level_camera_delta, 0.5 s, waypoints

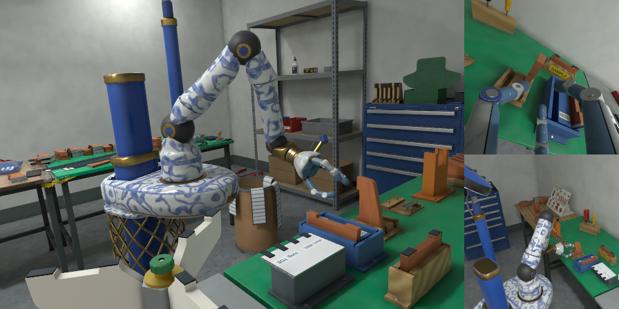R 274 301 869, 56 36 -75, -80 -1 -60, 46, tips 0 -31 147, 27 16 147, -27 16 147. Base. Camera 431, -2 22 98, 100 8 0

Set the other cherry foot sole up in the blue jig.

R517531505477501483499t500500500i500500500m500500500 B500500500
